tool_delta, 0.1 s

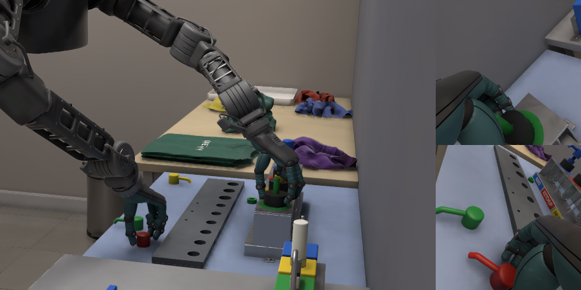R -143 537 1370, 0 100 0, 65 0 76, 43, tips 15 18 124, 24 76 125, 6 76 126, -10 40 66. L 144 434 1375, 0 100 1, -90 0 44, 42, tips 19 -17 124, 25 -75 125, 6 -73 125, -10 -43 56. Base. Camera 559, 1 23 97, 100 -4 0

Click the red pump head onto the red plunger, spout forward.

R500500500500500500501t500499500i500500500m500500500r500500500 L502500500500500503485t499455482i497524494m500521492r500501501 B500500500
